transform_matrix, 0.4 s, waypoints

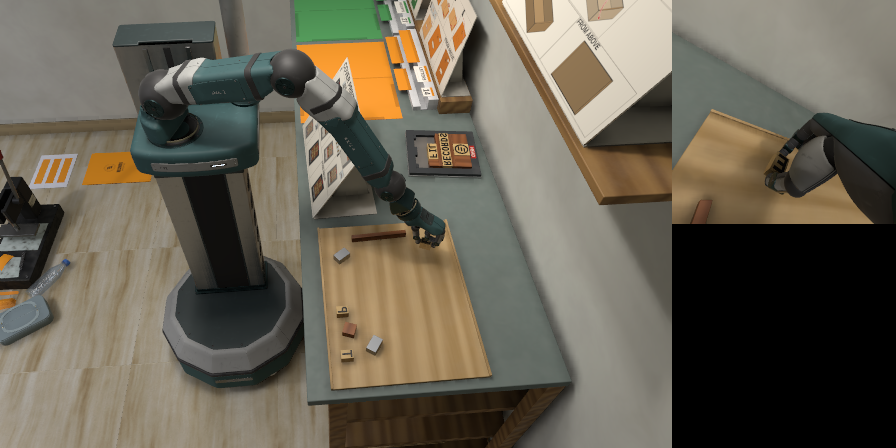R 274 632 65, -5 3 -100, 42 91 0, 15, tips 15 25 125, 16 66 125, 6 44 66. Base. Camera 1094 305 1172, -63 6 -77, 9 100 0
matrix: -0.908 0.417 -0.050 0.274 0.416 0.909 0.026 0.632 0.057 0.003 -0.998 0.065; gripper: 0.015; thumb: 0.015 0.025 0.125; index: 0.016 0.066 0.125; middle: 0.006 0.044 0.066
base: 0.000 0.000 0.000

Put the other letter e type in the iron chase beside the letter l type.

matrix: -0.805 0.589 -0.070 0.370 0.586 0.808 0.050 0.583 0.086 0.000 -0.996 0.095; gripper: 0.000; thumb: 0.015 0.030 0.124; index: 0.016 0.060 0.125
